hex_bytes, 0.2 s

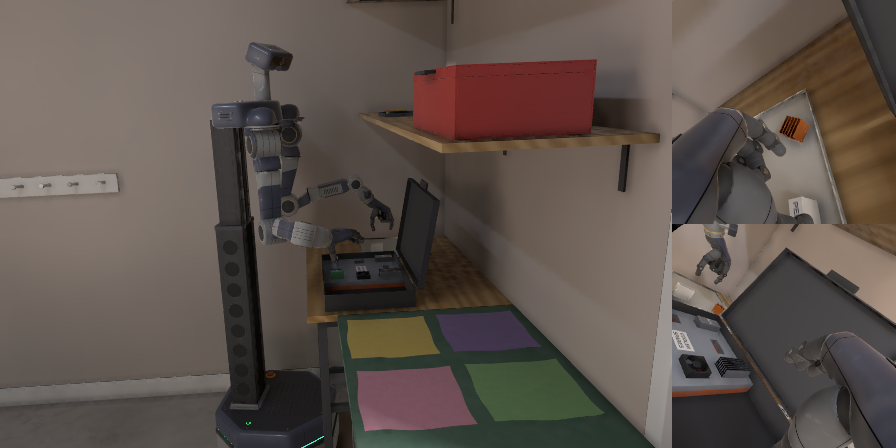R 11 519 1647, 35 85 40, 55 -53 64, 96, tips 15 -12 123, 21 106 124, 4 106 125, -13 107 122, -28 104 102. L 180 588 2214, 0 100 0, -98 0 -20, 40, tips 15 -9 124, 15 -85 126, 7 -43 74, -10 -41 66, -22 -39 59. Base. Camera 721, -1 25 97, 100 4 0

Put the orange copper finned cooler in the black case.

8008008008008008000008008008008008008008008008008008008008008008007206F48407FA80768E931800800800800800800800800800800800800800800800800800800
